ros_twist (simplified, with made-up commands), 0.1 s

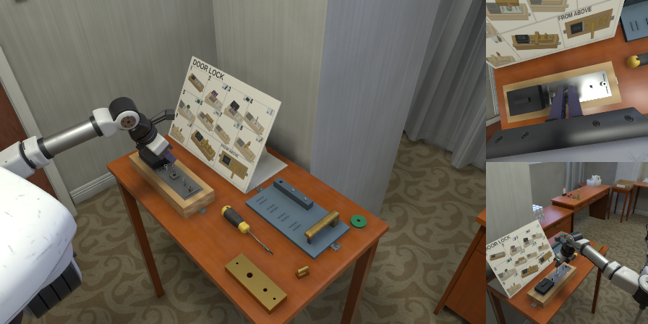R 745 130 126, 41 -16 -90, -35 -94 0, 7. Base. Camera 79 -504 865, 65 38 -65, 48 -88 -4

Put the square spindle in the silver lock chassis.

twist: {linear: {x: 0.001, y: 0.000, z: -0.034}, angular: {x: 0.00, y: 0.00, z: 0.00}}
gripper: {position: 0.000}
cmd_vel: {linear: {x: 0.000, y: 0.000}, angular: {z: 0.00}}
